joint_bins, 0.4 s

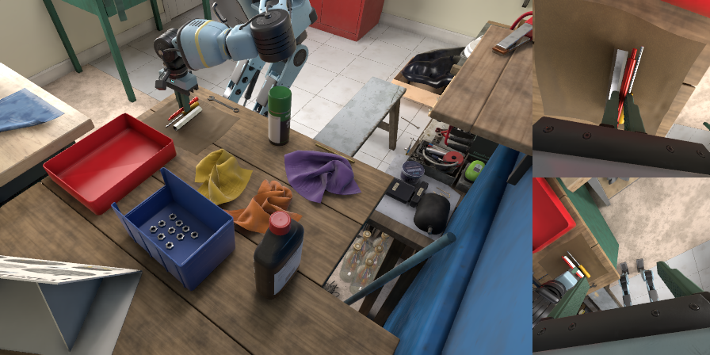R joints 129 2 -77 74 -81 106 -106, 497 40 293, 0 0 -100, 0 -100 0, 110. L joints 118 57 -106 118 83 -76 81, 437 264 47, 1 0 -100, 32 -95 0, 10. Torso joints 403. Base. Camera 775 1162 750, -39 -53 -75, -80 60 -1

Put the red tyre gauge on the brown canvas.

128 128 128 128 128 128 128 255 125 127 127 126 125 130 129 0 128 128 128 128
